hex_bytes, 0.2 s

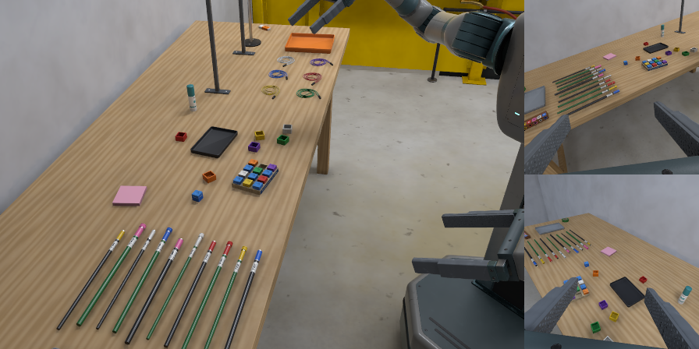R 101 519 1424, -74 48 -48, -51 8 86, 103. L 270 602 600, -74 45 50, 59 6 81, 128. Camera 866, -2 60 80, 100 4 0

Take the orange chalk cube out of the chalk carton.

78A779A0888D7977524AD800800800800800800000
